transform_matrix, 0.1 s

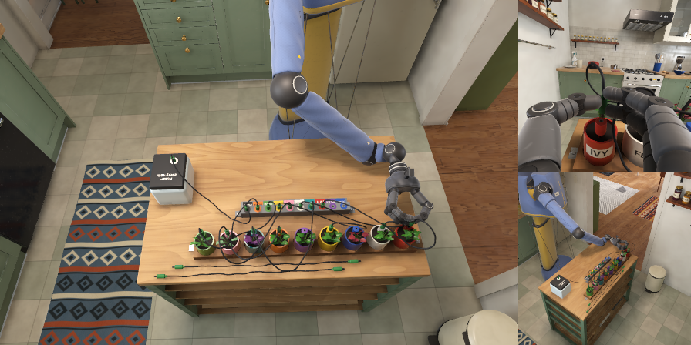R 1017 -209 1028, 94 -35 0, -35 -94 0, 2, tips 0 -16 160, 15 7 162, -15 11 161. Base. Camera 1235 -769 2071, -48 15 -87, 37 93 -4
matrix: 0.000 -0.348 0.938 1.017 0.003 -0.938 -0.348 -0.209 1.000 0.003 0.002 1.028; gripper: 0.002; thumb: 0.000 -0.016 0.160; index: 0.015 0.007 0.162; middle: -0.015 0.011 0.161
base: 0.000 0.000 0.000

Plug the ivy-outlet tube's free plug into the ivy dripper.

matrix: -0.001 -0.348 0.938 1.017 0.003 -0.938 -0.348 -0.208 1.000 0.003 0.002 1.024; gripper: 0.000; thumb: 0.000 0.009 0.142; index: 0.015 -0.015 0.147; middle: -0.015 -0.009 0.148
